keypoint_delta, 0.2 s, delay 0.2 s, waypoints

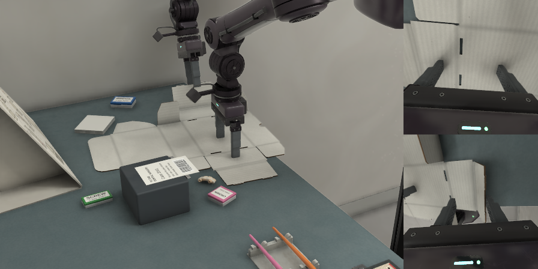R -40 537 1404, 10 95 -29, -29 31 91, 56. L 46 600 1144, 0 100 0, -30 0 96, 101. Base. Camera 614, -1 45 89, 100 3 0

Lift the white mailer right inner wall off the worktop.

R522454431498498505510492466 L500510499502498499500502508 B500500500
